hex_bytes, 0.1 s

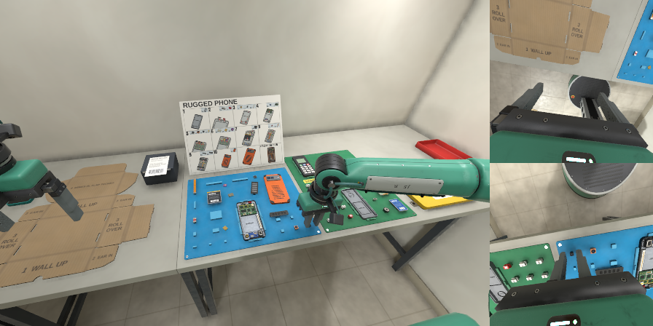R 208 519 355, 0 100 0, -98 0 -19, 20. L -390 314 222, 0 100 0, 98 0 19, 110. Base. Camera 550, 0 62 78, 100 0 0

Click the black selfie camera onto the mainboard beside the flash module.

800800800800800800D16800800800800800800000800800800
